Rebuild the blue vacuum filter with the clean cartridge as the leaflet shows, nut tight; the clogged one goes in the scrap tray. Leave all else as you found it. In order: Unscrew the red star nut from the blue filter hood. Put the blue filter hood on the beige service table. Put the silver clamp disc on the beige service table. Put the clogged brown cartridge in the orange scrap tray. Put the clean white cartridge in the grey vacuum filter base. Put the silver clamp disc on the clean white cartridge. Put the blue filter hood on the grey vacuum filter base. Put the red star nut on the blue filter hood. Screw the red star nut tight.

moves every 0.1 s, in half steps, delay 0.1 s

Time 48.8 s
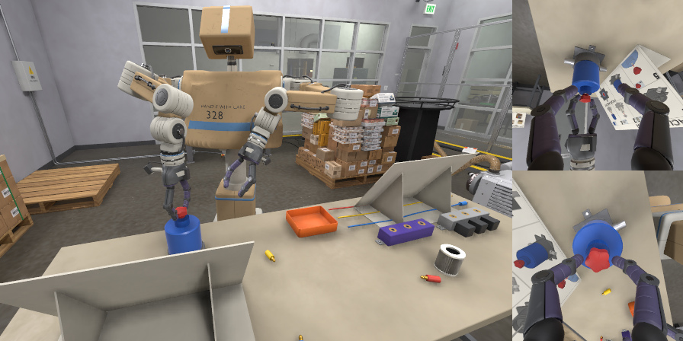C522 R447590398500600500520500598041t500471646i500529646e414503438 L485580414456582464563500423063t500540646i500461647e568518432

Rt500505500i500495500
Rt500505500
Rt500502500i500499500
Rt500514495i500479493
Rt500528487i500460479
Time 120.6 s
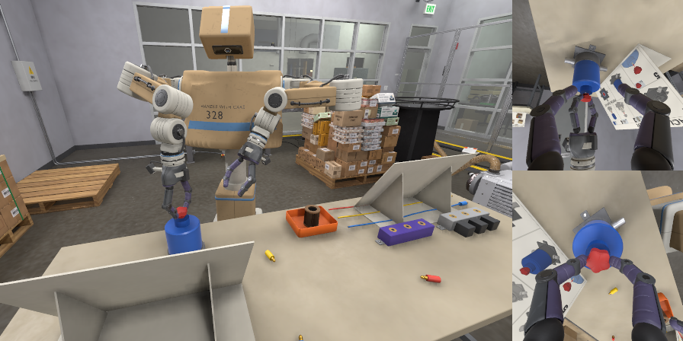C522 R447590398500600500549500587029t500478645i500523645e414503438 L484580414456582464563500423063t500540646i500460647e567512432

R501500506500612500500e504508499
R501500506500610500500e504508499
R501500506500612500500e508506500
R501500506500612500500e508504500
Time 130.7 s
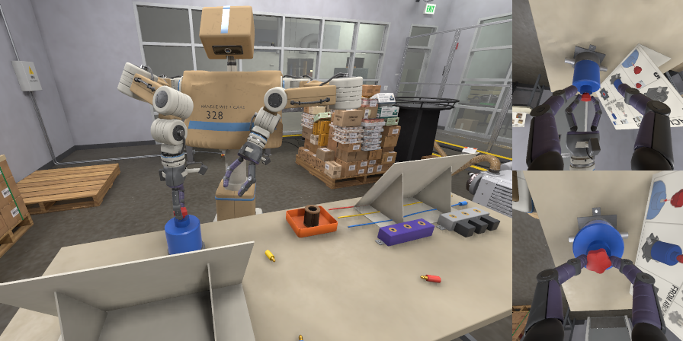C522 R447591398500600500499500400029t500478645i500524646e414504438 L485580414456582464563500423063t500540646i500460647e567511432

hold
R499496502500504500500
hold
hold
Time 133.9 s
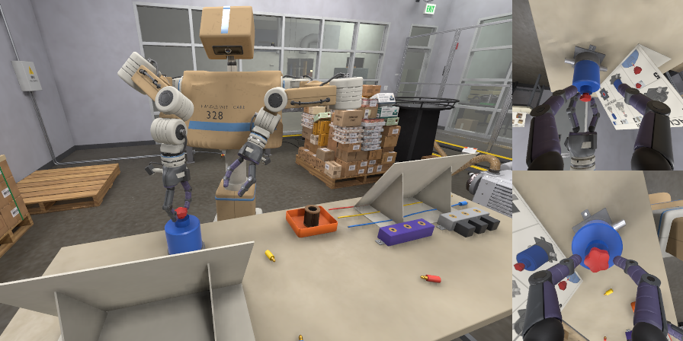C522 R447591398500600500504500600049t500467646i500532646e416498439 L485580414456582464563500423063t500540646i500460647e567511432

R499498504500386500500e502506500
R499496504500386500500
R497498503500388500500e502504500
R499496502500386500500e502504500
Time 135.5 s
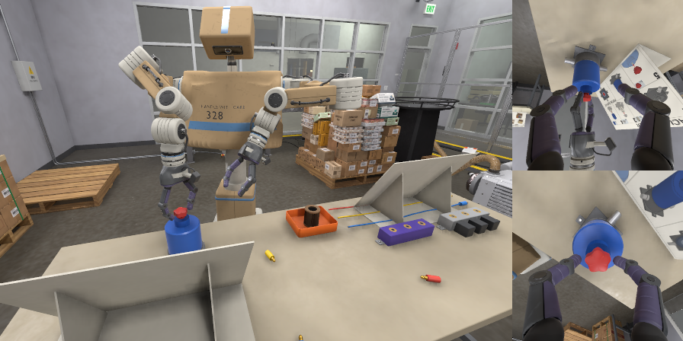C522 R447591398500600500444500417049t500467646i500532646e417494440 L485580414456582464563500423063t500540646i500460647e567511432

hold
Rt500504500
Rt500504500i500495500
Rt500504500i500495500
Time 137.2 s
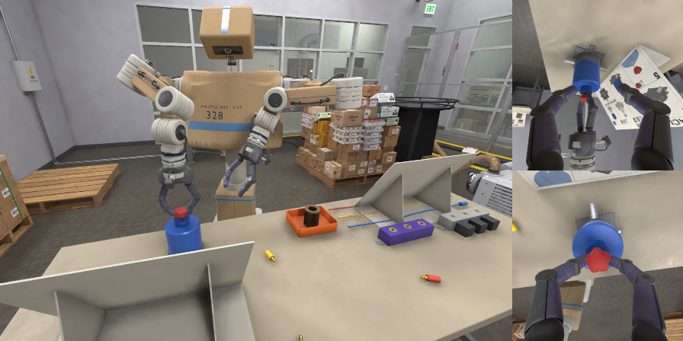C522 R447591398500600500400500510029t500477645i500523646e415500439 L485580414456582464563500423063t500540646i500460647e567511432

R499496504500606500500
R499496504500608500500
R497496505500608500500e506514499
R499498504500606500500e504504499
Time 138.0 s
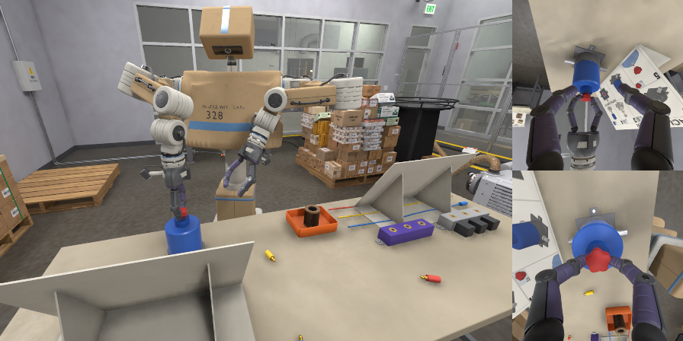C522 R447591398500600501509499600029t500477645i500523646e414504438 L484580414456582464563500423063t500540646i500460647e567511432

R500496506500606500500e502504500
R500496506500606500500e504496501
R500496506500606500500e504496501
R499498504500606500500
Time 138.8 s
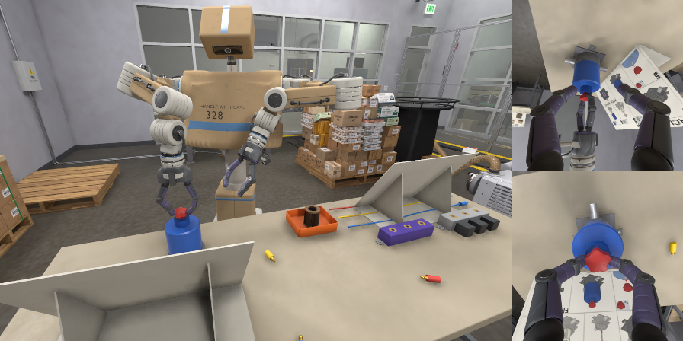C522 R447591398500600500600500493029t500477645i500523646e414503438 L484580414456582464563500423063t500540646i500460647e567511432

R501496504500606500500e508506500
R499496504500604500500e504496501
R499496504500608500500
R501498504500608500500e508506500
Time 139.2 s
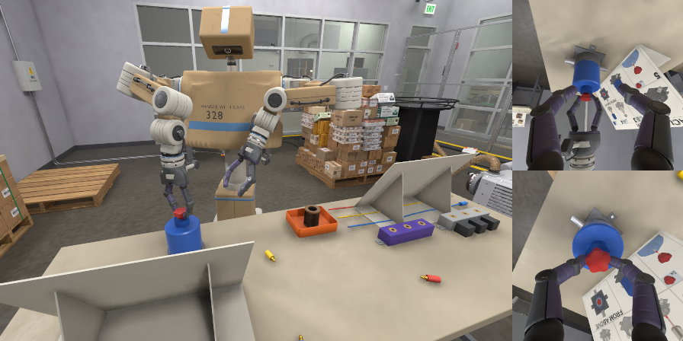C522 R447591398500600500567500425029t500477645i500523646e413504438 L484580414456582464563500423063t500540646i500460647e567511432

R501498504500606500500e511496501
R499496504500606500500
R499496504500600500500
R499498504500564500500
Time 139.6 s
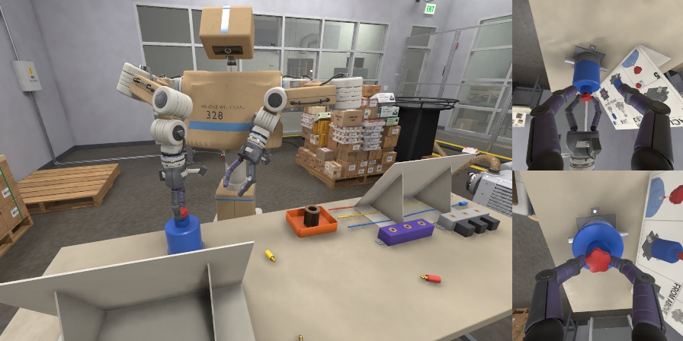C522 R447591398500600500497500400029t500477645i500523646e413505438 L484580414456582464563500423063t500540646i500460647e567511432

R499498504500524500500
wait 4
R501496504
hold
hold
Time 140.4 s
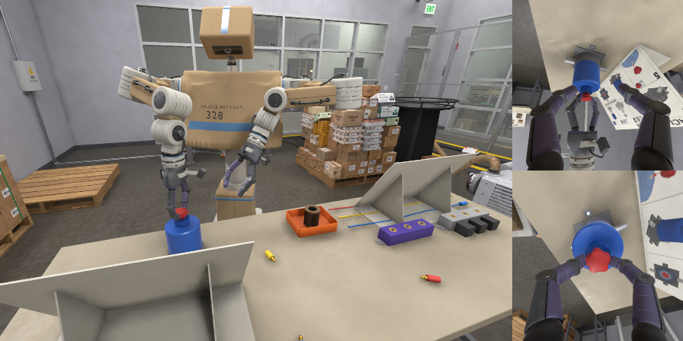C522 R447591398500600500487500401029t500477645i500523646e413506438 L484580414456582464563500423063t500540646i500460647e567511432

Rt500519493i500470487
Rt500501500i500499500
Rt500498500i500502500
Rt500496500i500504500
Rt500493500i500507500
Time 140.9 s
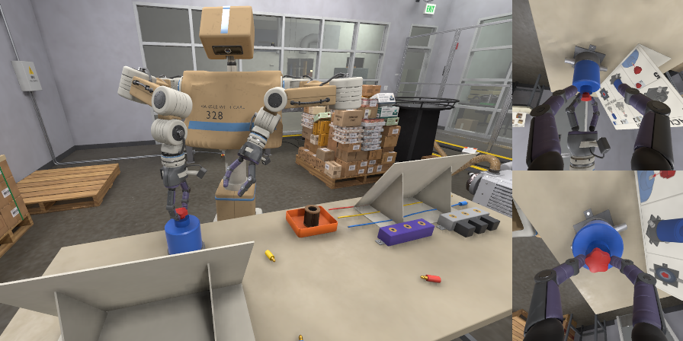C522 R447591398500600500487500401035t500474645i500526646e413506438 L484580414456582464563500423063t500540646i500460647e567511432

Rt500491500i500508500
Rt500495501i500506501
Ri500502501
R497498505500476500500
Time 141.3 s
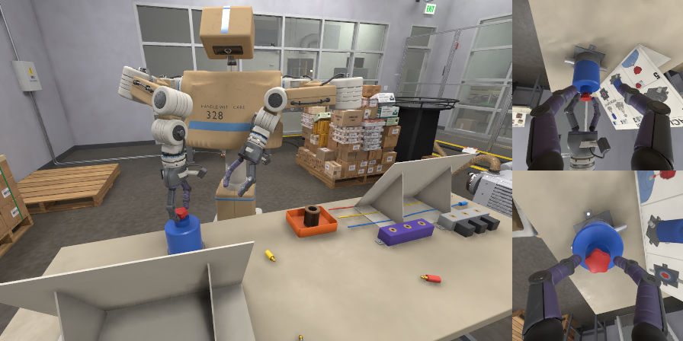C522 R447591398500600500487500401050t500467646i500533647e413506438 L485580414456582464563500423063t500540646i500460647e567511432

R497498505500432500500i500499500
R499496504500400500500
R499496504500388500500e509478504
R499496504500386500500
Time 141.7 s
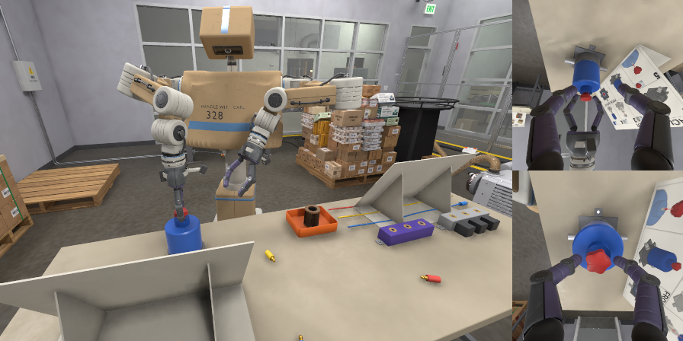C522 R447591398500600500548500412048t500467646i500532647e414503438 L485580414456582464563500423063t500540646i500460647e567511432

R497498505500388500500
R499498504500388500500
R499496502500388498500
R499498502500386500500e507492502
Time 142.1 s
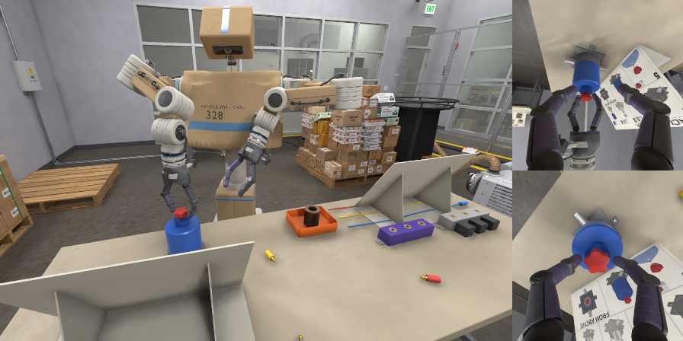C522 R447591398500600500597500475048t500467646i500532647e415498439 L485580414456582464563500423063t500540646i500460647e567511432

R497498503500386500500
R497498505500386500500e504506499
R499496504500388498500e500510498
R499498504500386500500
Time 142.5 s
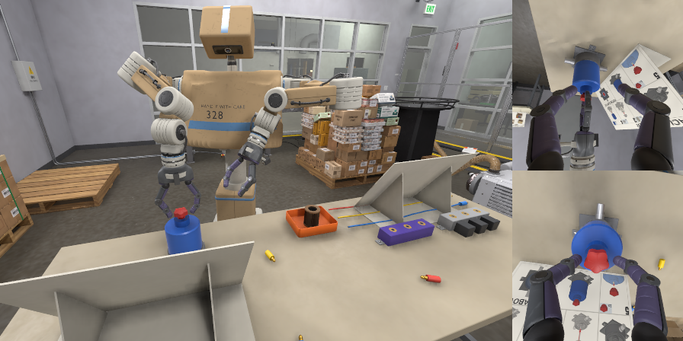C522 R447591398500600500584499555048t500468646i500532647e415498439 L485580414456582464563500423063t500540646i500460647e567511432

R499498502500386500500e508504500
R499496504500386500500e504508499
R499498504500386500500e502506500
R499498502500388500500e502506500
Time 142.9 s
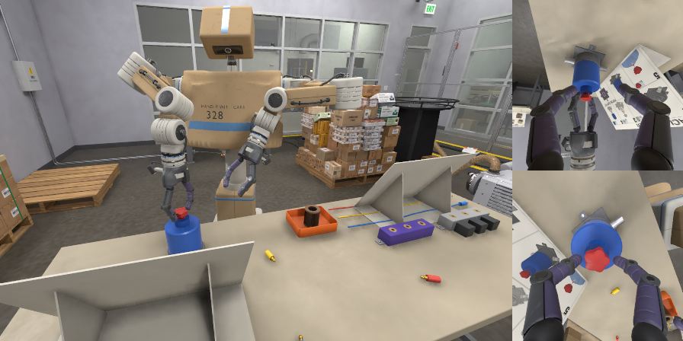C522 R447591398500600501515499599048t500468646i500532647e416498439 L485580414456582464563500423063t500540646i500460647e567511432

R499498502500388500500
R499498504500388500500e502506500
R499496504500386498500
R497496503500386498500e504504499
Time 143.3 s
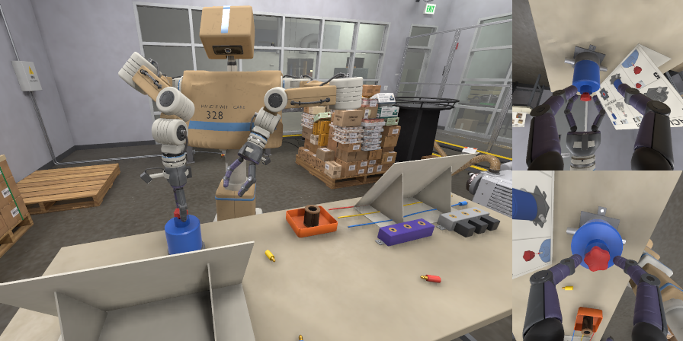C522 R447591398500600501438499578048t500468646i500532647e416498439 L485580414456582464563500423063t500540646i500460647e567511432

R497496503498386500500e504506499
R499498504498388500500e504506499
R499498504500386500500e504506499
R499498504500388500500e504506499
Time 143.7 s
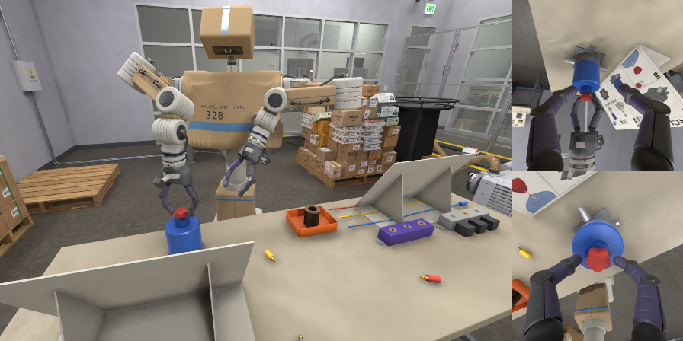C522 R447591398499600500400499506048t500468646i500532647e416498439 L485580414456582464563500423063t500540646i500460647e567511432

R499498504500388500500
R499498502500386500500
R499496502500388500500
R497496505500412500500
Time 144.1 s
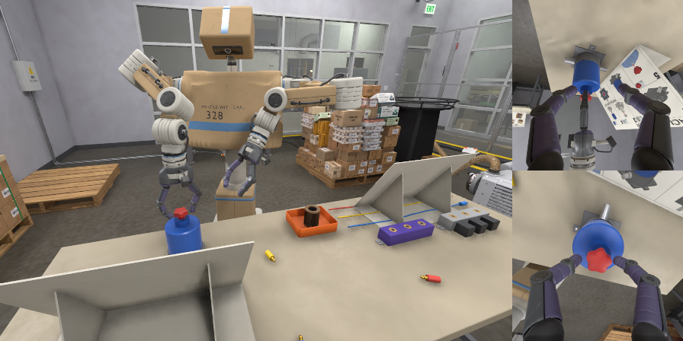C522 R447591398499600500428499430048t500468646i500532647e417495440 L485580414456582464563500423063t500540646i500460647e567511432

R497496505500456498500
R499498502
hold
hold
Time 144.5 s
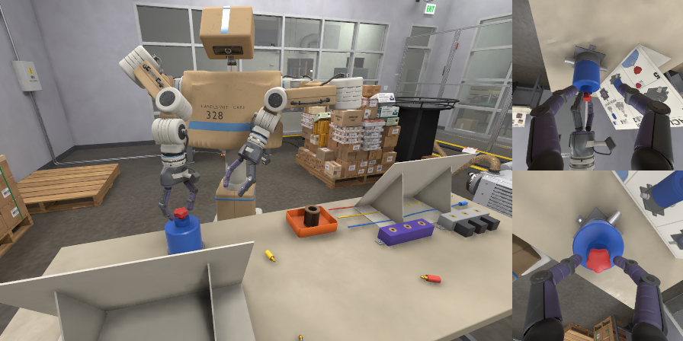C522 R447591398500600500443500418048t500468646i500532647e417494441 L485580414456582464563500423063t500540646i500460647e567511432

Rt500505500i500495500
hold
Rt500505500i500495500
Rt500505500i500494500
Rt500505500i500494500
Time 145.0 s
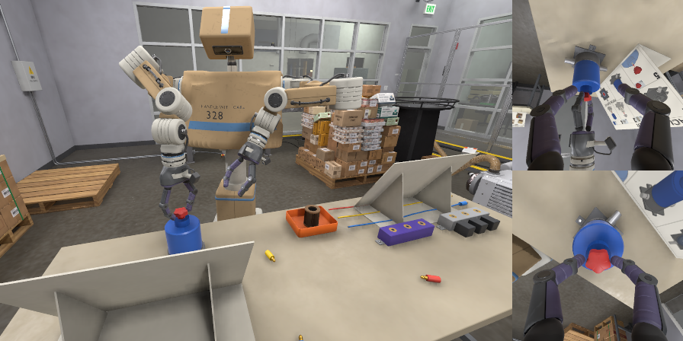C522 R447591398500600500443500418038t500473646i500527647e417494441 L485580414456582464563500423063t500540646i500460647e567511432

Rt500505500i500499500
Rt500507498i500489497
Rt500522491i500467485
Rt500534482i500450470
Rt500537479i500447464
R497496505500524500500t500537479i500447464
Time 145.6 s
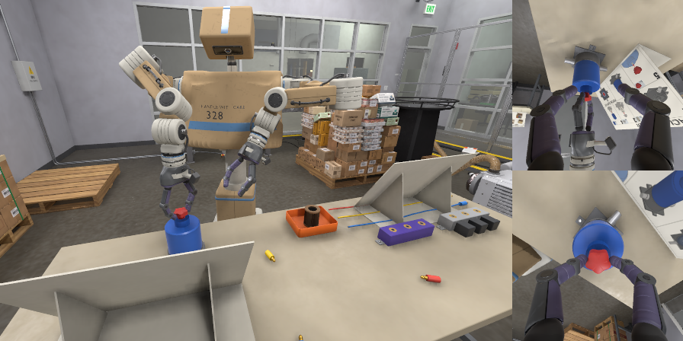C522 R447591398500600500443500418031t500477645i500524646e417494440 L485580414456582464563500423063t500540646i500460647e567511432

R495496505500568502500i500448465
R495496505500602500500
R496496507500614500500i500447465
R496496507502616500500
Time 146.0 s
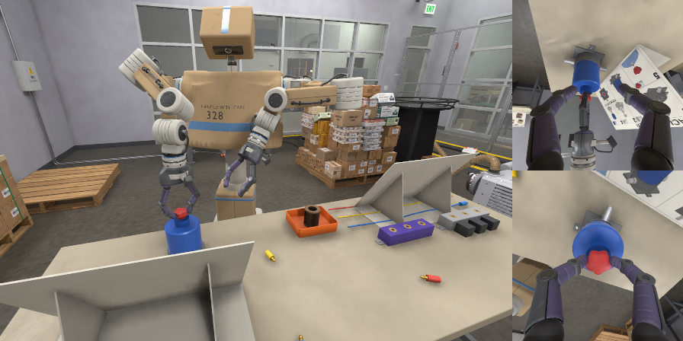C522 R447591397500600499410500457030t500478645i500524646e416497439 L485580414455582464563500423063t500540646i500460647e567511432

R496496509502614500500
R498496509500614500500
R499496511500614500500
R500496510502614500500
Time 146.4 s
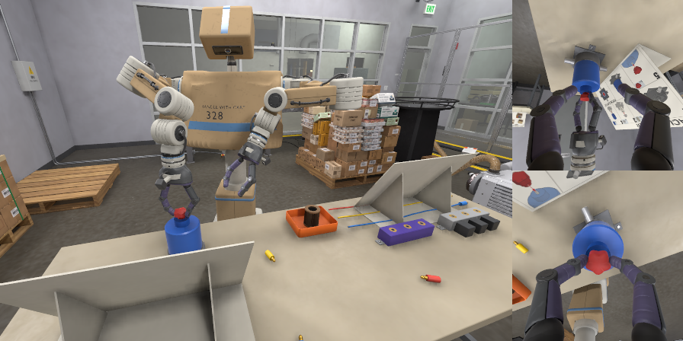C522 R447591397500600499407500538030t500478645i500524646e414502438 L485580414456582464563500423063t500540646i500460647e567511432

R500496510502614500500
R502496510500616500500e510510500
R502496510500614500500e506498500
R504496509500614500500e506498500
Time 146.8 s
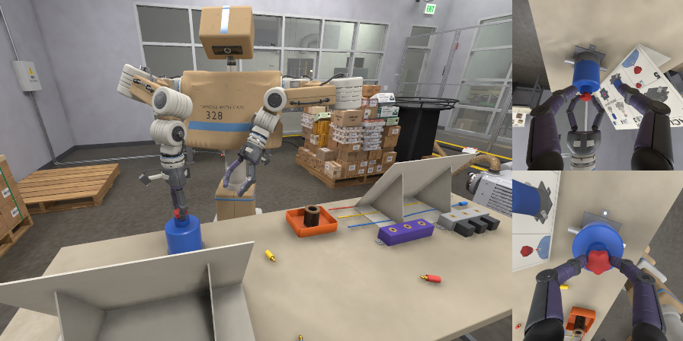C522 R446592397499600500465500594030t500478645i500524646e414504438 L484580414456582464563500423063t500540646i500460647e567511432

R504496509501614498500e506502500
R506496507501614498500e508504500
R506496507500612500500e508504500
R505496505500614500500e508504500
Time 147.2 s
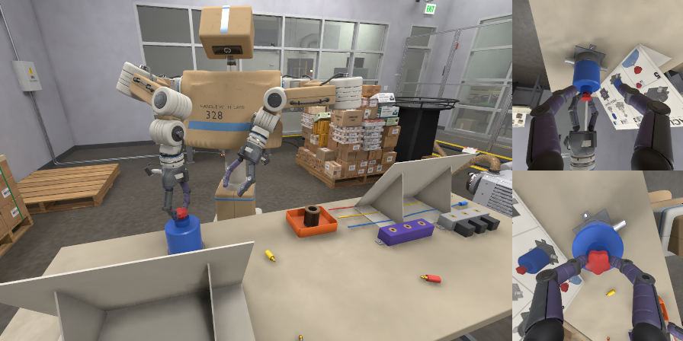C522 R446592398500600500546500589030t500478645i500524646e414504438 L484580414456582464563500423063t500540646i500460647e567511432

R505496505500612500500e508506500
R505496503500614500500e508504500
R505496503500616500500e508504500
R504496501498616499500e506502500
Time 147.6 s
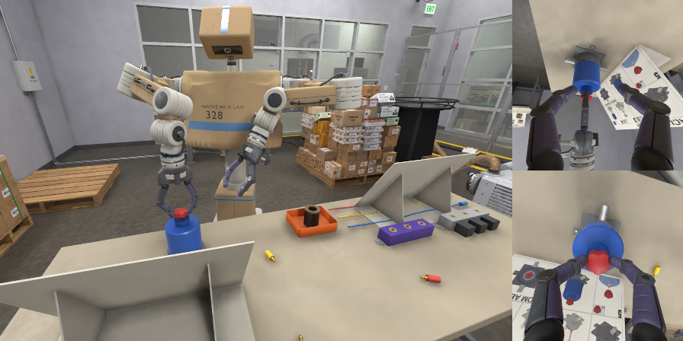C522 R446592398500600501596500527030t500478645i500524646e414504438 L484580414456582464563500423063t500540646i500460647e567511432

R502496501498614499500e504498501
R502496501500614500500
R502496500500614500500e508504500
R500496500498614500500e506502500
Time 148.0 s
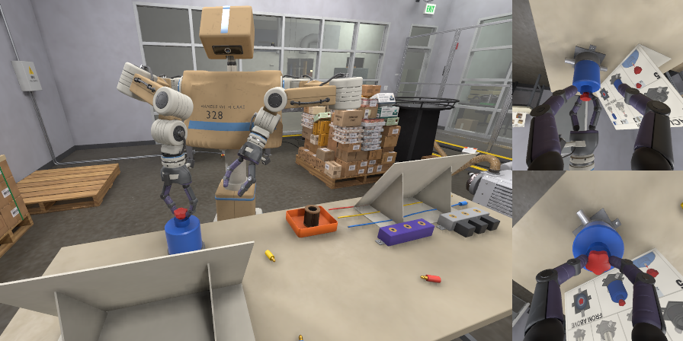C522 R447592398500600501585500447029t500478645i500524646e414504438 L484580414456582464563500423063t500540646i500460647e567511432

R498496500498614500500e504496501
R498496500500612500500
R498496500500614500500
R497496503498590500500
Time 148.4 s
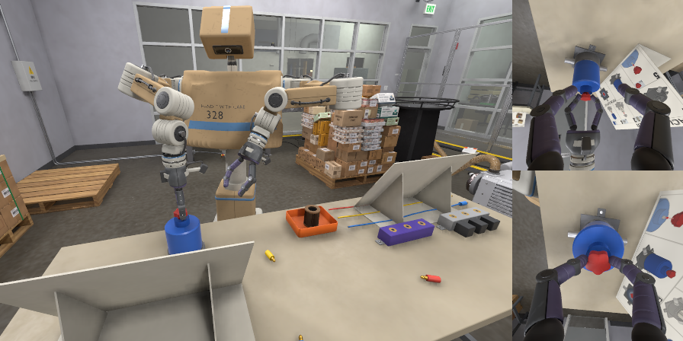C522 R447592398500600500520500402029t500478645i500524646e414506438 L485580414456582464563500423063t500540646i500460647e567511432

R495496503498548500500
hold
hold
Rt500528487i500457477
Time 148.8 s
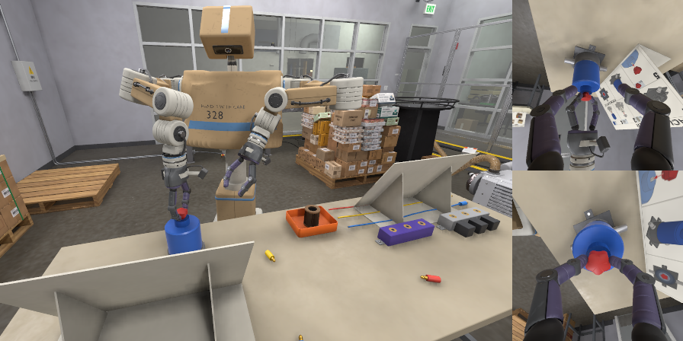C522 R447592398500600499488499401030t500478645i500524646e414507437 L485580414456582464563500423063t500540646i500460647e567511432

Rt500510497i500484495
Rt500499500i500501500
Rt500497500i500503500
Rt500496500i500504500
Rt500492500i500507500
Rt500491500
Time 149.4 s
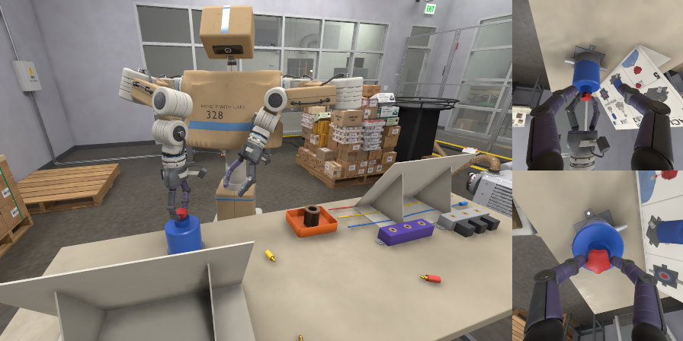C522 R447592398500600500488499401038t500473645i500528646e413507438 L485580414456582464563500423063t500540646i500460647e567511432

Rt500495500i500504500
R499498504500494500500
R499498504500458500500t500500501
R499496504500418500500e507482502
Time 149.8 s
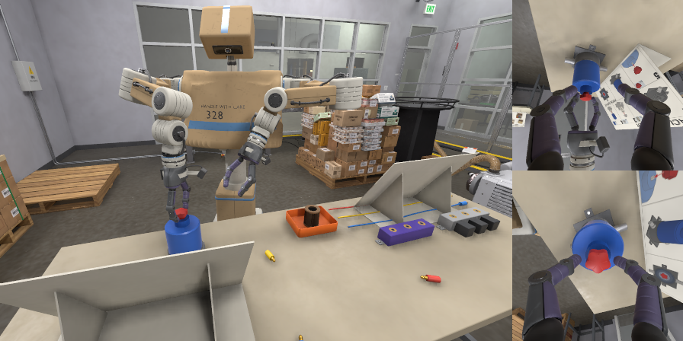C522 R447592398500600500493500400049t500467645i500533647e414506438 L485580414456582464563500423063t500540646i500460647e567511432

R499496504500398500500
R499496504500396500500
R499498504500394498500
R499498504500396500500
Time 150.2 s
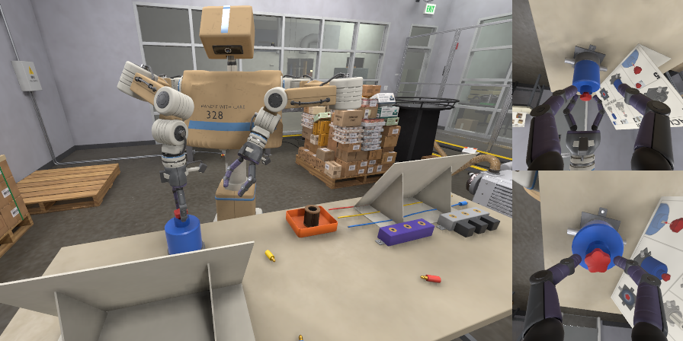C522 R447591398500600500562500422050t500467646i500533647e414502438 L485580414456582464563500423063t500540646i500460647e567511432

R499496502500396500500e518478506
R499496502500394500500
R497496505500394500500e507492502
R499498504500396500500e504506499
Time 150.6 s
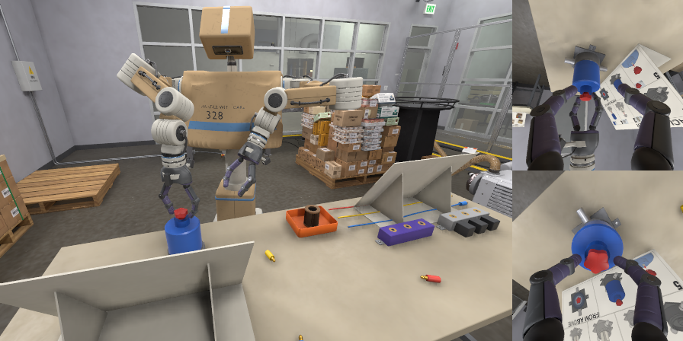C522 R447591398500600500599500487050t500467646i500533647e415498439 L485580414456582464563500423063t500540646i500460647e567511432

R499498502500394500500
R499498502500396500500e506508499
R499498504500396500500
R499498504500394500500e504508499
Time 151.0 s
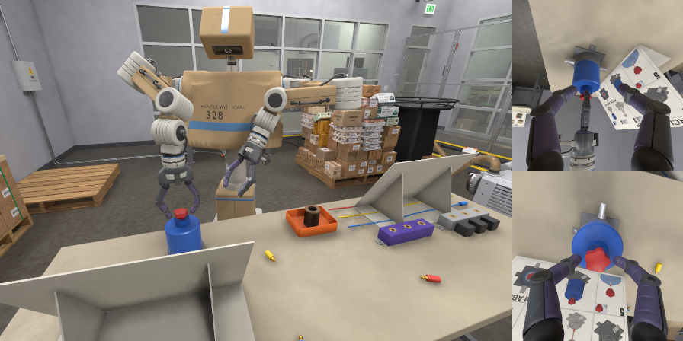C522 R447591398500600500580500560050t500467646i500533647e416498439 L485580414456582464563500423063t500540646i500460647e567511432

R499496504500396500500
R499498504500394500500e504506499
R497498505500394500500
R499498504500402500500e504506499
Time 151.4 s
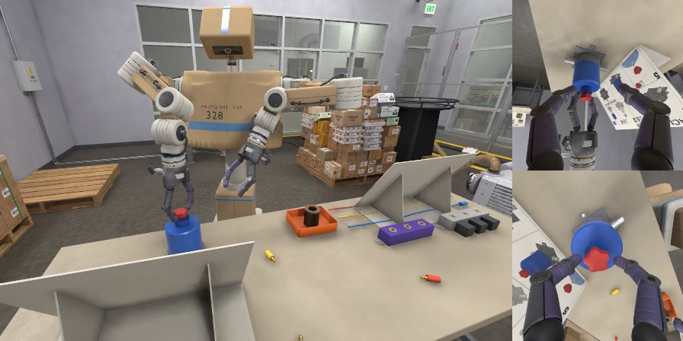C522 R447592398500600500516500599050t500467646i500533647e416498439 L485580414456582464563500423063t500540646i500460647e567511432

R499496504500436500500
R499498502500478500500
hold
hold
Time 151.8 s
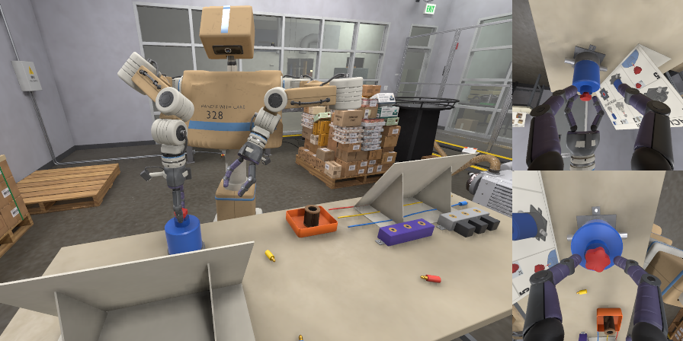C522 R447592398500600500478499597050t500467646i500533647e416498439 L485580414456582464563500423063t500540646i500460647e567511432

Rt500505500i500495500
hold
Rt500506500i500495500
Rt500506500i500495500
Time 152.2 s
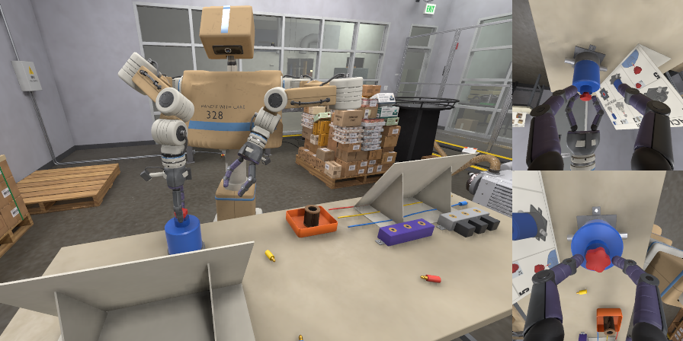C522 R447592398500600500478500598041t500471646i500528647e416498439 L485580414456582464563500423063t500540646i500460647e567511432

Rt500506500i500495500
Rt500506500i500495500
Rt500501499i500495500
Rt500509497i500490497
Rt500524490i500468486
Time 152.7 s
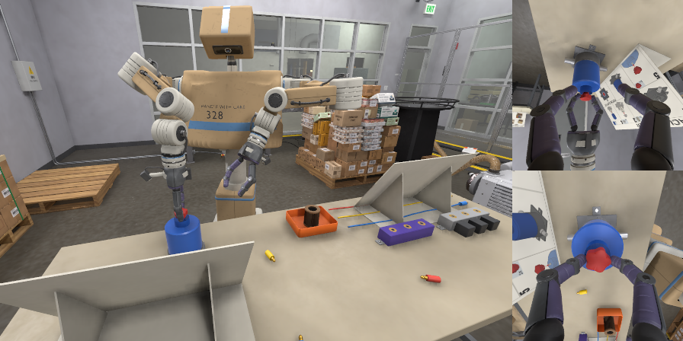C522 R447592398500600500478500598032t500475646i500524647e416498439 L485580414456582464563500423063t500540646i500460647e567511432

Rt500537481i500453471
R497496505500506500500t500540477i500449465
R497496505500540500500
R497496505500578500500
R498496507500598500500
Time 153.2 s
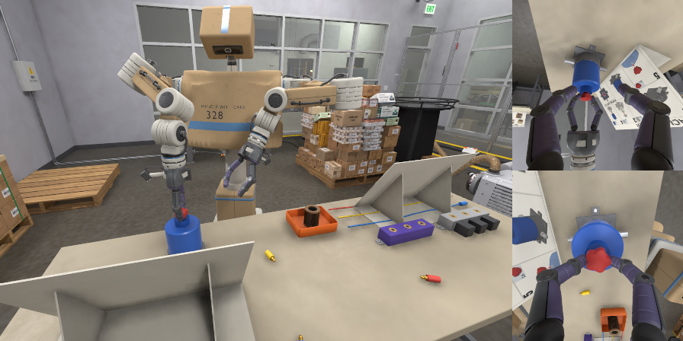C522 R447592398500600500498500600029t500478645i500523646e415500439 L485580414456582464563500423063t500540646i500460647e567511432

R498496507500602500500t500538479
R500496506500602500500
R500496506500604500500
R500496508500602500500e504510499
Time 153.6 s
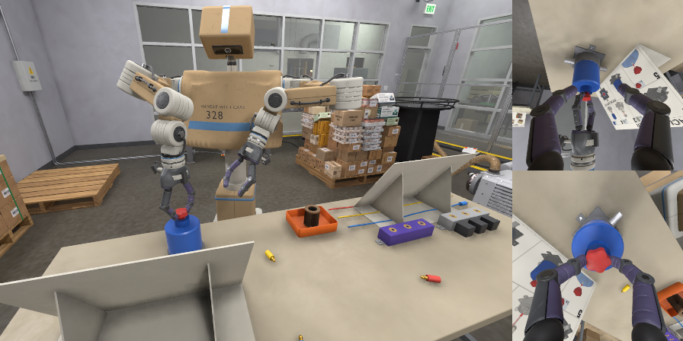C522 R447592398500600500565500576029t500478645i500523646e414504438 L484580414456582464563500423063t500540646i500460647e567511432

R500496508500602500500e506502500
R500496508500600500500e506502500
R500496508500604500500e506502500
R502496508500602500500e508504500
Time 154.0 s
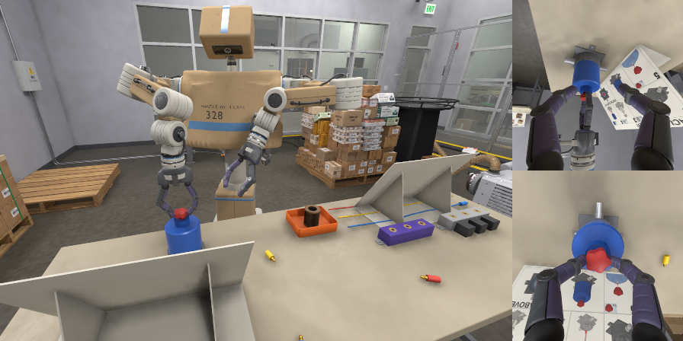C522 R447592398500600500599500512029t500478645i500523646e414504438 L484580414456582464563500423063t500540646i500460647e567511432

R502496508500600500500e508504500
R502496508500604498500e506504500
R501496506500600498500e506504500
R501496506500582500500
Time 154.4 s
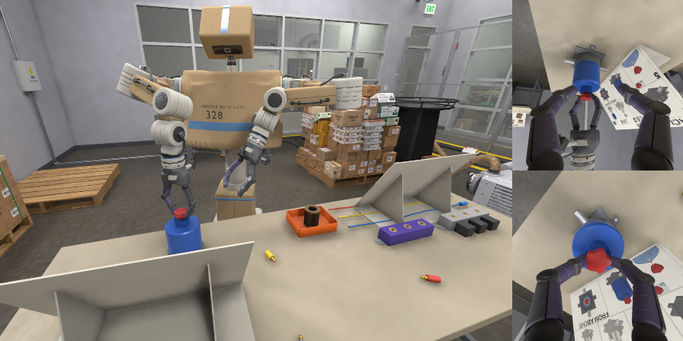C522 R446592398500600500581500442029t500478645i500523646e413504438 L484580414456582464563500423063t500540646i500460647e567511432

R503496505500566500500e513502501
R503496505500558500500
R503494505500554498500e506502500
R503496505500554498500e504496501
